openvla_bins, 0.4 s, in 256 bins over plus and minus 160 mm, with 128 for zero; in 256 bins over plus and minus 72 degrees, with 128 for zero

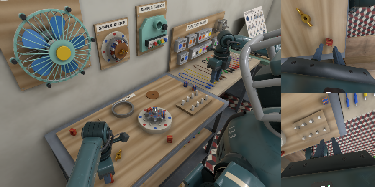R 374 -71 911, 1 81 59, 83 -34 44, 24. L -117 277 614, 2 81 59, 39 53 -75, 32. Base. Camera 642, -1 -81 -59

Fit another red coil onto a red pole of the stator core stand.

128 128 128 128 128 128 56 128 141 138 128 128 128 75 128 128 128
